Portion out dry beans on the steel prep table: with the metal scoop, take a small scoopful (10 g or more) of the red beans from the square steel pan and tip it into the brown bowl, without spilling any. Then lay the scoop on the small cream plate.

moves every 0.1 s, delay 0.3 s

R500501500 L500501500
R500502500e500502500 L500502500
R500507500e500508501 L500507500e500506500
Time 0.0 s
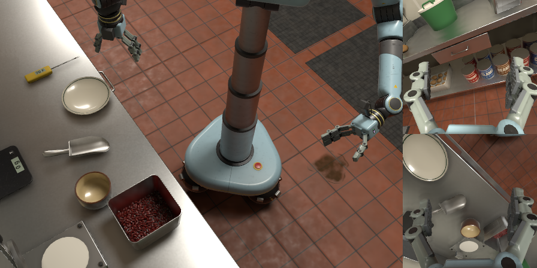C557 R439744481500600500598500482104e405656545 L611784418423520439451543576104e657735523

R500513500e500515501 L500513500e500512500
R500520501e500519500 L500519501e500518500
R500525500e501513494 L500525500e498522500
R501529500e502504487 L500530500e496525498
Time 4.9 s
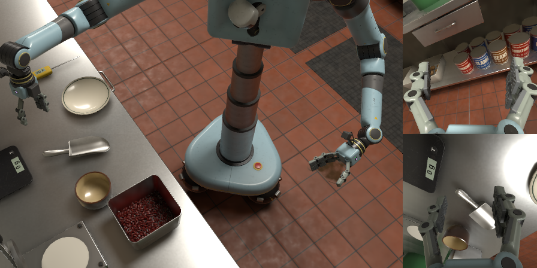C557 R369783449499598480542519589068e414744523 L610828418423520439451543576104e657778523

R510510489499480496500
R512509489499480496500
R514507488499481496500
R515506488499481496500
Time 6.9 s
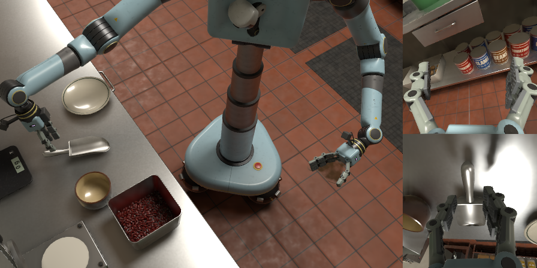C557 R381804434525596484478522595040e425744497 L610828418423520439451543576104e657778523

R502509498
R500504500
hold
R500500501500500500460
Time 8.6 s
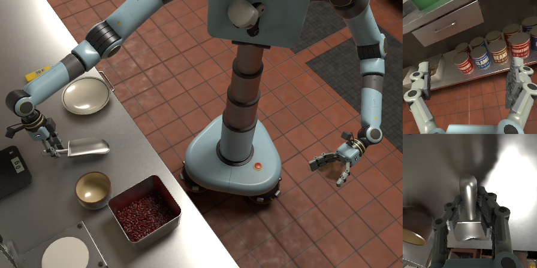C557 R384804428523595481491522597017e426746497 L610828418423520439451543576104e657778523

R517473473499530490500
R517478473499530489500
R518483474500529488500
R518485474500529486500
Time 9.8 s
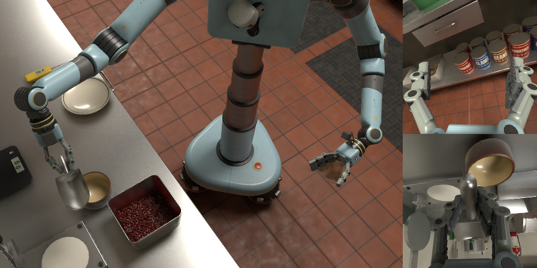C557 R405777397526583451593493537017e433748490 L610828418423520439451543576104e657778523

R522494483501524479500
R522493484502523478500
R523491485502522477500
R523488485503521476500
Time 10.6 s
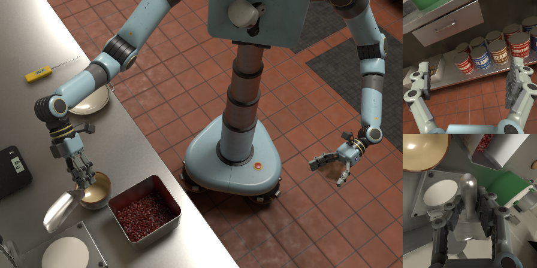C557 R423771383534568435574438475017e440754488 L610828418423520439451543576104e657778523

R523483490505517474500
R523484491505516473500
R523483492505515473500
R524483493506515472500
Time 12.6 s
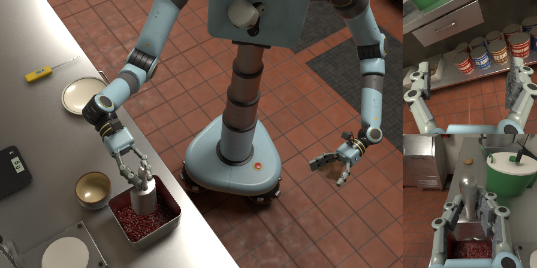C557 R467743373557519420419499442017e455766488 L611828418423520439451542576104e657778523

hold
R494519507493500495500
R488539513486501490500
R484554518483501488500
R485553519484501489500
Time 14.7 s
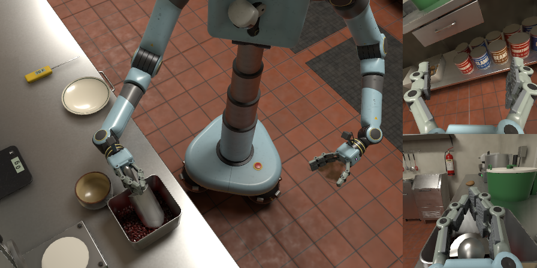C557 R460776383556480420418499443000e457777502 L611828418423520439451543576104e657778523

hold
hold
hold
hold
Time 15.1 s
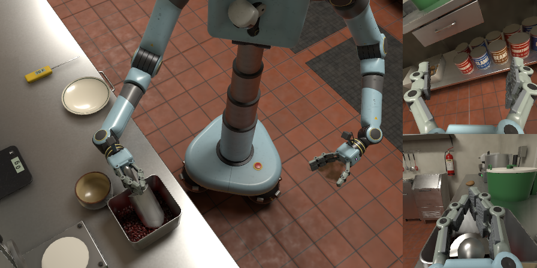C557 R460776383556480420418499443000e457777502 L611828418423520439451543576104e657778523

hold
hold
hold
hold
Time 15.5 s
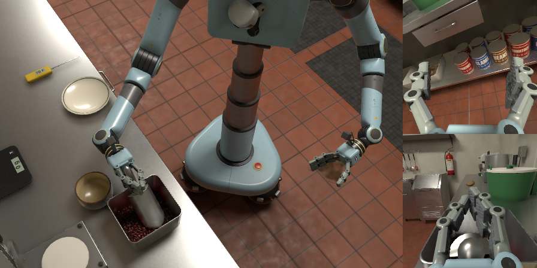C557 R460776383556480420418499443000e457777502 L611828418423520439451543576104e657778523

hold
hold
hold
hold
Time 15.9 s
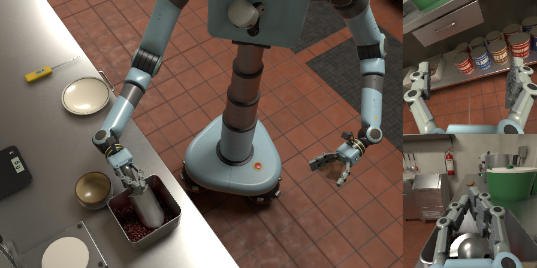C557 R460776383556480420418499443000e457777502 L611828418423520439451543576104e657778523

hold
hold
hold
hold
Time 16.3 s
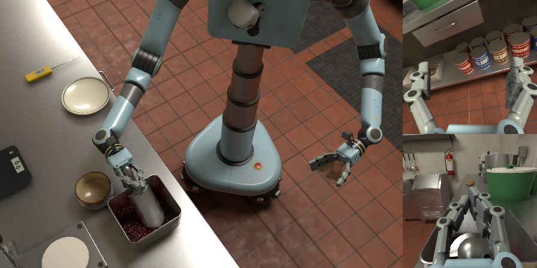C557 R460776383556480420418499443000e457777502 L611828418423520439451543576104e657778523

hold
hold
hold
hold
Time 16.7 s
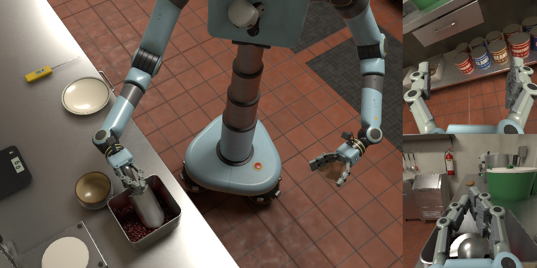C557 R460776383556480420418499443000e457777502 L611828418423520439451543576104e657778523

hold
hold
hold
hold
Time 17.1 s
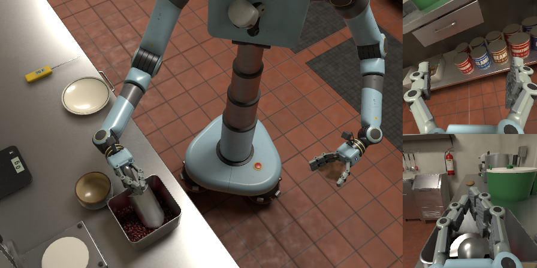C557 R460776383556480420418499443000e457777502 L611828418423520439451543576104e657778523

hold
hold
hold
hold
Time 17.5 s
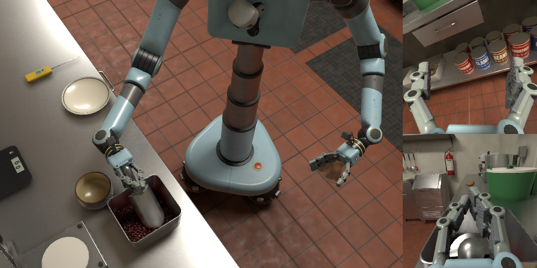C557 R460776383556480420418499443000e457777502 L611828418423520439451543576104e657778523

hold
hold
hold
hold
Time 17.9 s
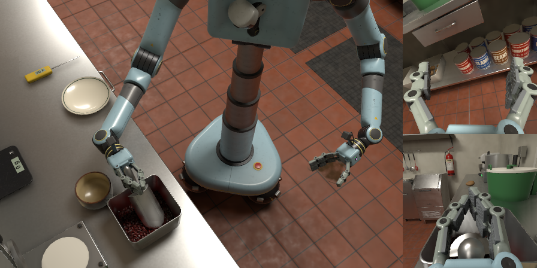C557 R460776383556480420418499443000e457777502 L611828418423520439451543576104e657778523

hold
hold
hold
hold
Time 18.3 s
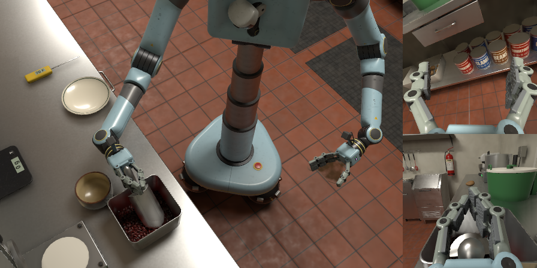C557 R460776383556480420418499443000e457777502 L611828418423520439451543576104e657778523

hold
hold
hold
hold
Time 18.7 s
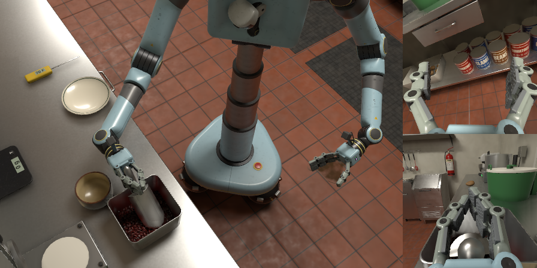C557 R460776383556480420418499443000e457777502 L611828418423520439451543576104e657778523

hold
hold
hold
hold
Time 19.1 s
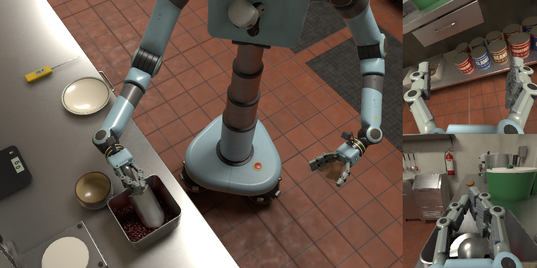C557 R460776383556480420418499443000e457777502 L611828418423520439451543576104e657778523

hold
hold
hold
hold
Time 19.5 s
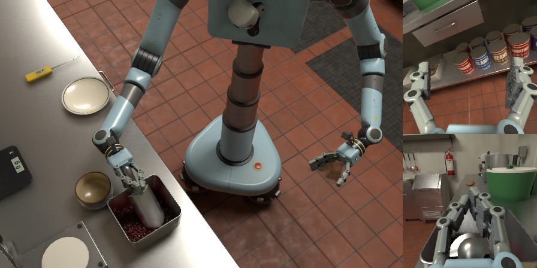C557 R460776383556480420418499443000e457777502 L611828418423520439451543576104e657778523

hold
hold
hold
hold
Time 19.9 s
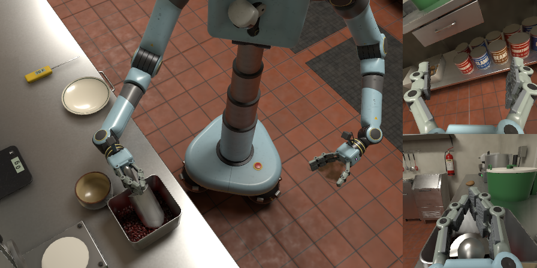C557 R460776383556480420418499443000e457777502 L611828418423520439451543576104e657778523

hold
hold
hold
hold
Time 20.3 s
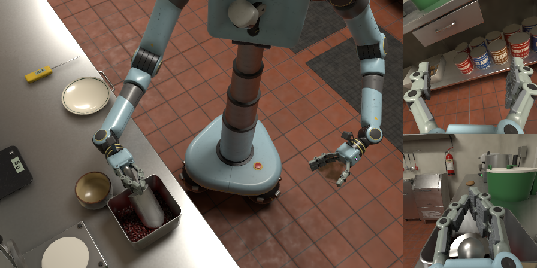C557 R460776383556480420418499443000e457777502 L611828418423520439451543576104e657778523

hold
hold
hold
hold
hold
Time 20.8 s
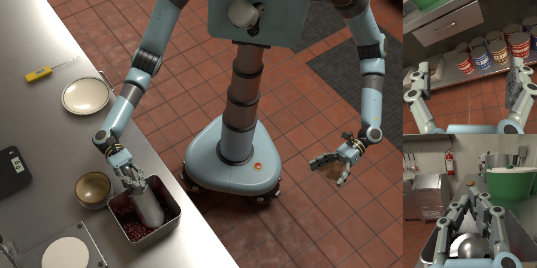C557 R460776383556480420418499443000e457777502 L611828418423520439451543576104e657778523

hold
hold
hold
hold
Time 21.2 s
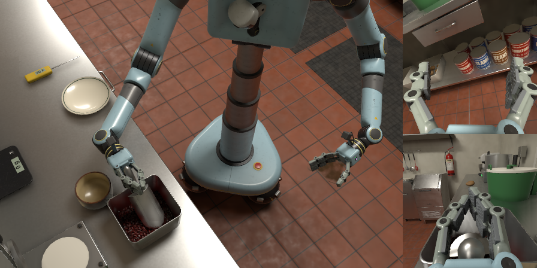C557 R460776383556480420418499443000e457777502 L611828418423520439451543576104e657778523

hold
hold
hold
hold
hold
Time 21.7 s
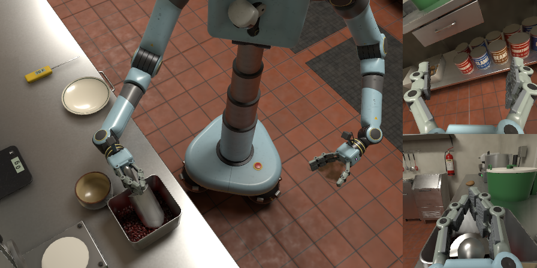C557 R460776383556480420418499443000e457777502 L611828418423520439451543576104e657778523

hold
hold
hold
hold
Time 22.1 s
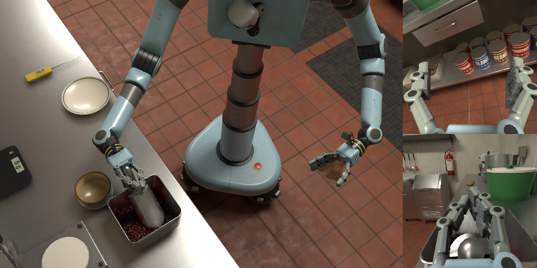C557 R460776383556480420418499443000e457777502 L611828418423520439451543576104e657778523

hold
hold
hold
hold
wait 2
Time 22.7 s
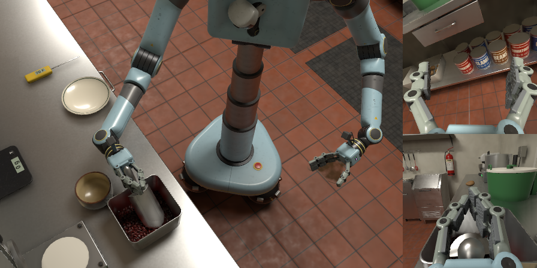C557 R460776383556480420418499443000e457777502 L611828418423520439451543576104e657778523

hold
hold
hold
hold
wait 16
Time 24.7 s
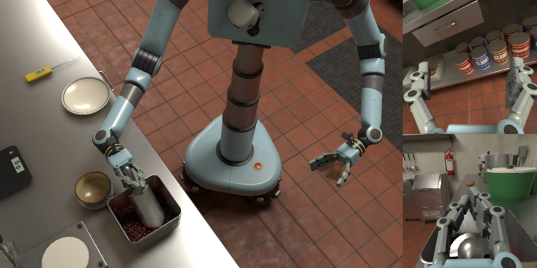C557 R460776383556480420418499443000e457777502 L611828418423520439451543576104e657778523

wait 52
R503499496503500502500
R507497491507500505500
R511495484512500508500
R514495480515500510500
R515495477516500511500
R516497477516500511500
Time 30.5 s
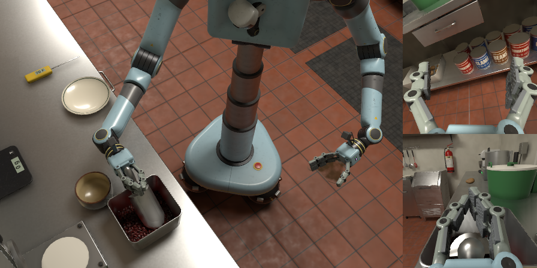C557 R462776380557487419418499442000e457776501 L610828418423520439451543576104e657778523

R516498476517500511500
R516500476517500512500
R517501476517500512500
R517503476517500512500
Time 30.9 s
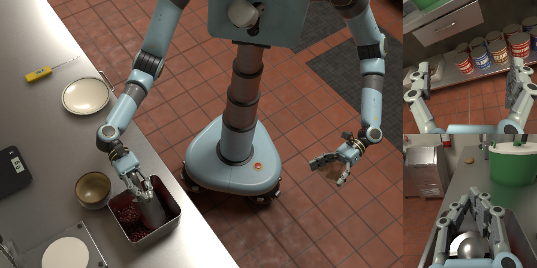C557 R468774371557514419418500442000e461772492 L610828418423520439451543576104e657778523

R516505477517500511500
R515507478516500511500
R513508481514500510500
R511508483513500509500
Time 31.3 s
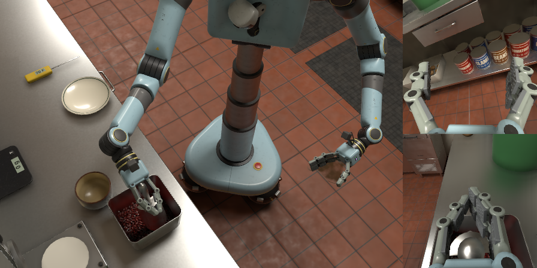C557 R475774360552544427418501443000e467762478 L611828418423520439451543576104e657778523

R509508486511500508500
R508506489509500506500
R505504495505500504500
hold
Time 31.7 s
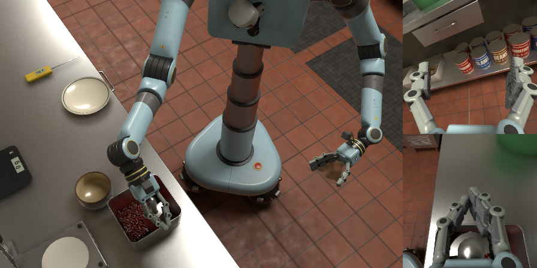C557 R480777352545563437418502443000e472747466 L611828418423520439451543576104e657778523

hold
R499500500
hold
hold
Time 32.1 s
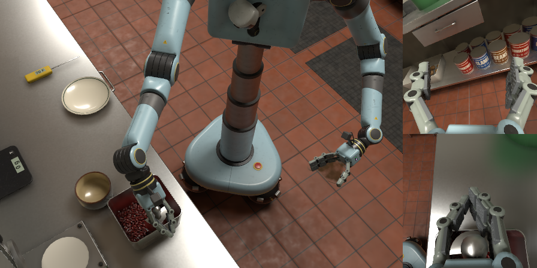C557 R481778351543568440418502443000e474743463 L611828418423520439451542576104e657778523

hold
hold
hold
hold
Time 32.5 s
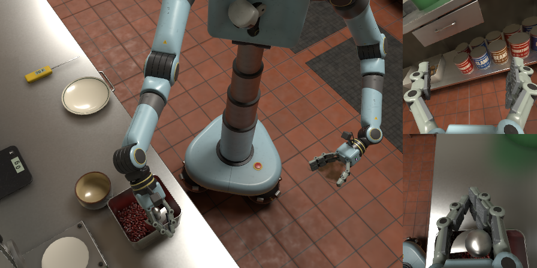C557 R481778351543568440418502443000e474742463 L611828418423520439451542576104e657778523

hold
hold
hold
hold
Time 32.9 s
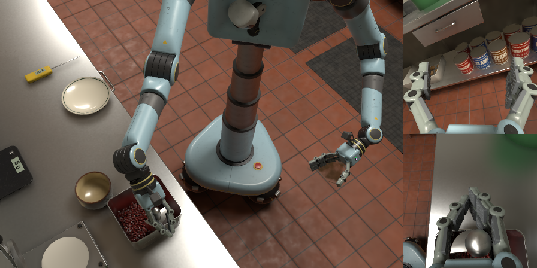C557 R481778351543568440418502443000e474742463 L611828418423520439451542576104e657778523

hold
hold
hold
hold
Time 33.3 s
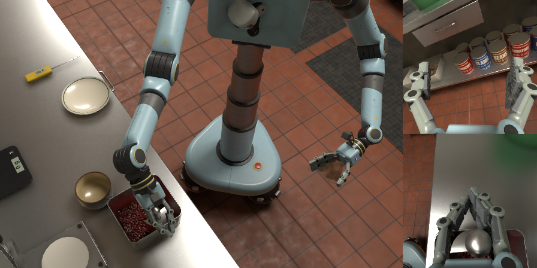C557 R481778351543568440418502443000e474742463 L611828418423520439451543576104e657778523

hold
hold
hold
hold
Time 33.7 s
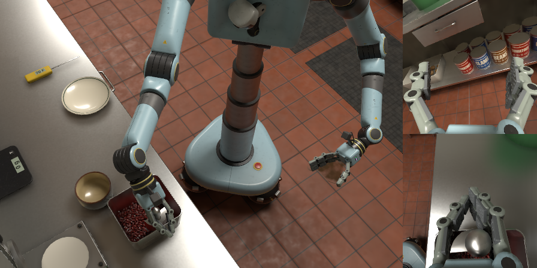C557 R481778351543568440418502443000e474742463 L611828418423520439451542576104e657778523

hold
hold
hold
hold
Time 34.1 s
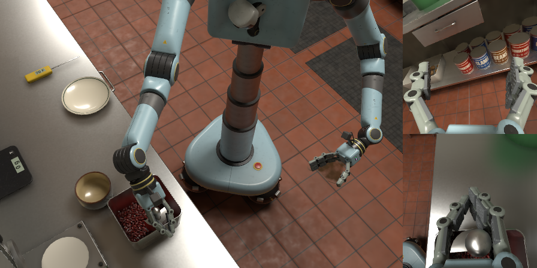C557 R481778351543568440418502443000e474742463 L611828418423520439451542576104e657778523

hold
hold
hold
hold
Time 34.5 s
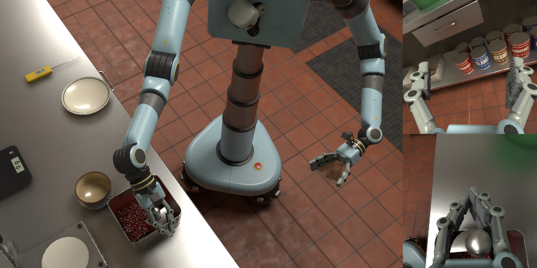C557 R481778351543568440418502443000e474742463 L611828418423520439451542576104e657778523

hold
hold
hold
hold
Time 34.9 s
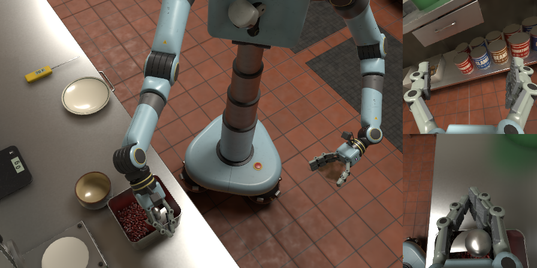C557 R481778351543568440418502443000e474742463 L611828418423520439451542576104e657778523

hold
hold
hold
hold
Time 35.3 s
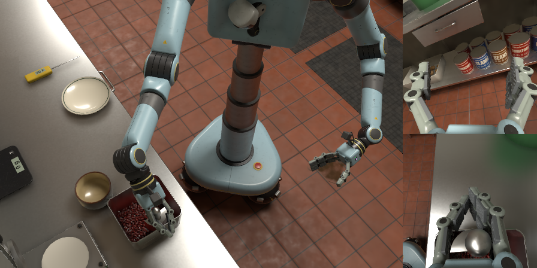C557 R481778351543568440418502443000e474742463 L611828418423520439451542576104e657778523

hold
hold
hold
hold
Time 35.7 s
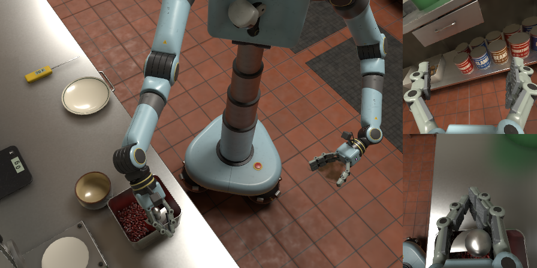C557 R481778351543568440418502443000e474742463 L611828418423520439451542576104e657778523

hold
hold
hold
hold
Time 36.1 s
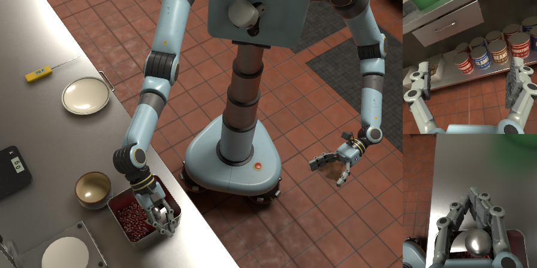C557 R481778351543568440418502443000e474742463 L611828418423520439451542576104e657778523

hold
hold
hold
hold
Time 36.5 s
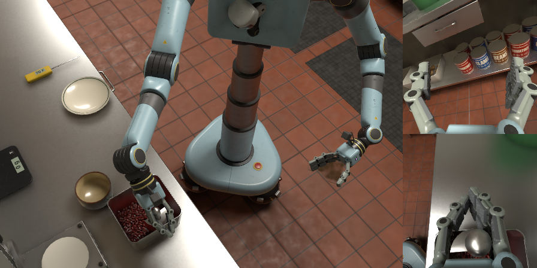C557 R481778351543568440418502443000e474742463 L611828418423520439451542576104e657778523

hold
hold
hold
hold
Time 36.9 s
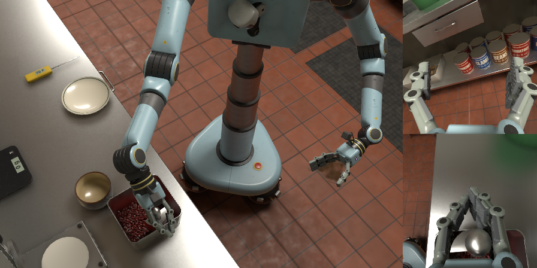C557 R481778351543568440418502443000e474742463 L611828418423520439451542576104e657778523

hold
hold
hold
hold
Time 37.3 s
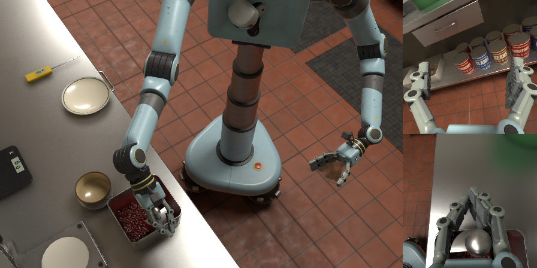C557 R481778351543568440418502443000e474742463 L611828418423520439451542576104e657778523

hold
hold
hold
hold
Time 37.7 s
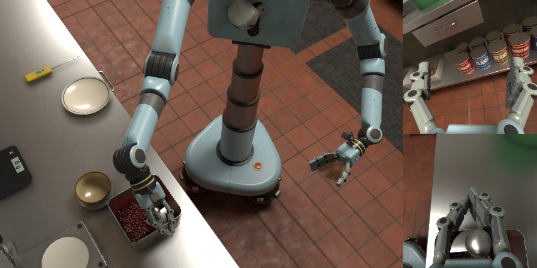C557 R481778351543568440418502443000e474742463 L611828418423520439451542576104e657778523

hold
hold
hold
hold
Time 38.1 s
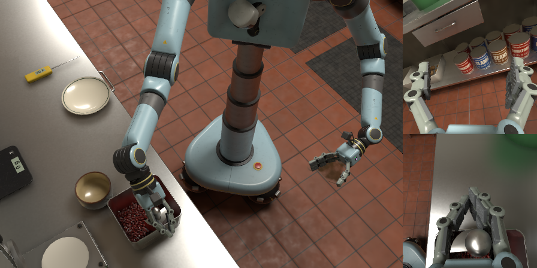C557 R481778351543568440418502443000e474742463 L611828418423520439451542576104e657778523

hold
hold
hold
hold
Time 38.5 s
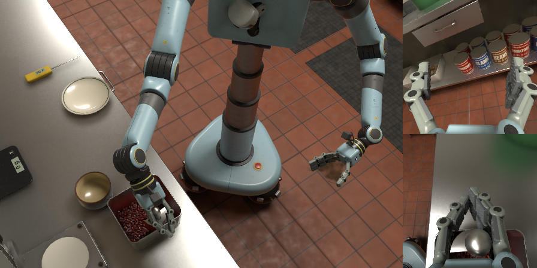C557 R481778351543568440418502443000e474742463 L611828418423520439451542576104e657778523

hold
hold
hold
hold
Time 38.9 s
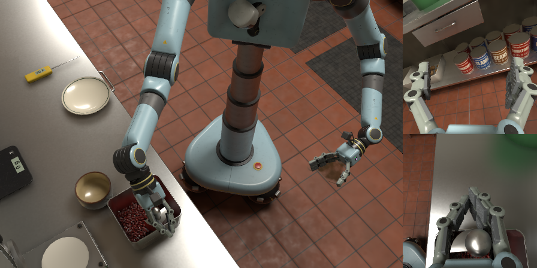C557 R481778351543568440418502443000e474742463 L611828418423520439451542576104e657778523

hold
hold
hold
hold
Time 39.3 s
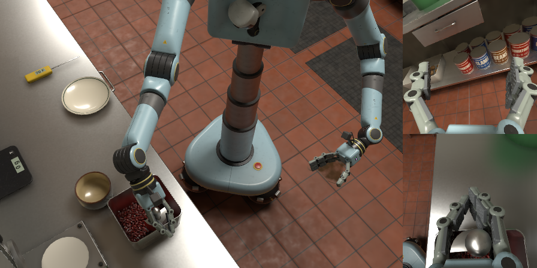C557 R481778351543568440418502443000e474742463 L611828418423520439451542576104e657778523

hold
hold
hold
hold
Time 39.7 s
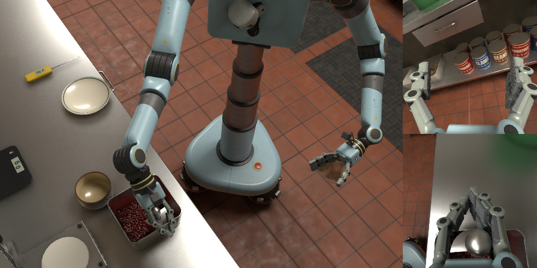C557 R481778351543568440418502443000e474742463 L611828418423520439451542576104e657778523

hold
hold
hold
hold
